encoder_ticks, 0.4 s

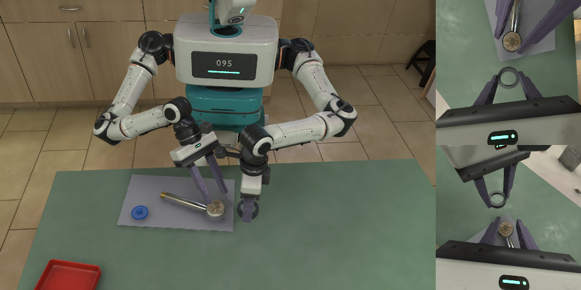R joints 57 22 -49 113 -128 90 22, 504 2 108, 42 43 -79, 72 -70 0, 45. L joints 85 19 -73 76 -98 103 142, 530 94 88, 0 0 -100, -100 6 0, 59. Torso joints 295. Base. Camera 1171 42 926, -73 -4 -69, -7 100 1
2694,2302,1494,3338,592,3073,2297,45,3017,2265,1214,2914,934,3224,3666,59,295,0,0,2048

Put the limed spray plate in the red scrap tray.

2688,2301,1489,3338,582,3065,2298,45,3017,2274,1213,2912,933,3224,3655,49,295,0,0,2048
